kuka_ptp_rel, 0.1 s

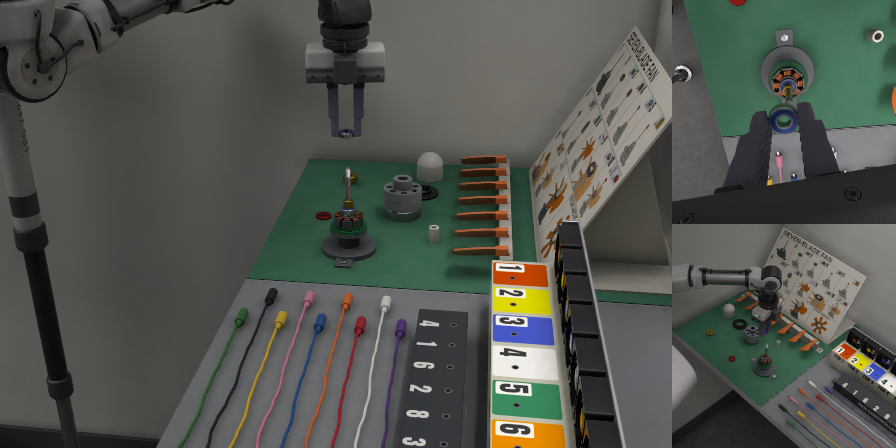R joints -59 103 81 105 -105 -95 34, 718 40 1012, 0 0 -100, 99 14 0, 22. Torso joints 627. Base. Camera 909 -1207 1437, -15 90 -42, 99 16 -1

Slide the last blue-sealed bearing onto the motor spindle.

PTP_REL {A1 0.18, A2 -0.29, A3 0.49, A4 0.24, A5 0.34, A6 0.49, A7 0.22}
GRIP(0.0)
